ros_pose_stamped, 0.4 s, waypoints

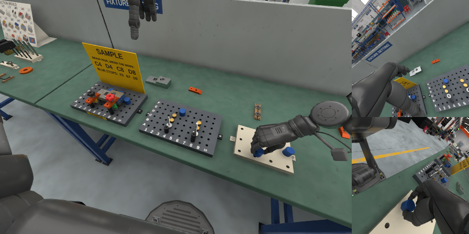R 363 -238 59, 0 0 -100, -17 99 0, 14, tips 15 25 124, 15 65 125, 7 43 69, -10 40 61, -21 40 55. L 429 165 429, 0 0 -100, -100 0 0, 96, tips 15 12 123, 21 -106 124, 4 -106 125, -13 -107 122, -28 -104 102. Base. Head 12 50. Camera 74 15 545, 62 13 -77, 20 -98 0
right_pose: {position: {x: 0.3631, y: -0.2375, z: 0.0594}, orientation: {x: -0.086, y: 0.996, z: -0.001, w: 0.002}}
right_gripper: {position: 0.0141}
right_thumb: {thumb_x: 0.0153, thumb_y: 0.0252, thumb_z: 0.1242}
right_index: {index_x: 0.0151, index_y: 0.0652, index_z: 0.1253}
right_middle: {middle_x: 0.0067, middle_y: 0.0433, middle_z: 0.0689}
right_ring: {ring_x: -0.0096, ring_y: 0.0399, ring_z: 0.0608}
right_little: {little_x: -0.0207, little_y: 0.0399, little_z: 0.0550}
left_pose: {position: {x: 0.4291, y: 0.1651, z: 0.4292}, orientation: {x: 0.708, y: -0.707, z: -0.002, w: 0.000}}
left_gripper: {position: 0.0960}
left_thumb: {thumb_x: 0.0151, thumb_y: 0.0120, thumb_z: 0.1231}
left_index: {index_x: 0.0211, index_y: -0.1057, index_z: 0.1242}
left_middle: {middle_x: 0.0040, middle_y: -0.1062, middle_z: 0.1253}
left_ring: {ring_x: -0.0125, ring_y: -0.1069, ring_z: 0.1215}
left_little: {little_x: -0.0281, little_y: -0.1044, little_z: 0.1022}
base: {forward: 0.0000, left: 0.0000, turn_left: 0.000}
head: {pan: 0.205, tilt: 0.870}

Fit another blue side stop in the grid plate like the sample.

right_pose: {position: {x: 0.3988, y: -0.1736, z: 0.0924}, orientation: {x: -0.111, y: 0.994, z: 0.000, w: 0.001}}
right_gripper: {position: 0.0004}
right_thumb: {thumb_x: 0.0163, thumb_y: 0.0425, thumb_z: 0.1198}
right_index: {index_x: 0.0179, index_y: 0.0478, index_z: 0.1199}
right_middle: {middle_x: 0.0068, middle_y: 0.0433, middle_z: 0.0641}
right_ring: {ring_x: -0.0095, ring_y: 0.0408, ring_z: 0.0573}
right_little: {little_x: -0.0208, little_y: 0.0402, little_z: 0.0525}
left_pose: {position: {x: 0.4286, y: 0.1649, z: 0.4293}, orientation: {x: 0.707, y: -0.707, z: -0.002, w: 0.000}}
base: {forward: 0.0001, left: 0.0000, turn_left: 0.000}
head: {pan: 0.203, tilt: 0.869}
